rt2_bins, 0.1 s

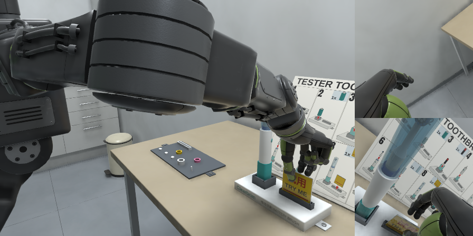R 499 -427 96, 8 2 -100, 100 -4 7, 26, tips 15 26 124, 23 67 126, 6 68 126, -10 40 62, -22 40 55. L 355 469 252, 0 0 -100, -100 0 0, 96, tips 15 12 123, 21 -106 124, 4 -106 125, -13 -107 122, -28 -104 102. Base. Camera 17 -721 379, 50 82 -28, 84 -53 -5

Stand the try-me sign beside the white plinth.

0 120 126 139 128 128 128 183 128 128 128 128 128 128 128 128 128 128 128 128 128 128 128 128 128 128 128 128 128 0 128 128 128 128 128 128 128 128 128 128 128 128 128 128 128 128 128 128
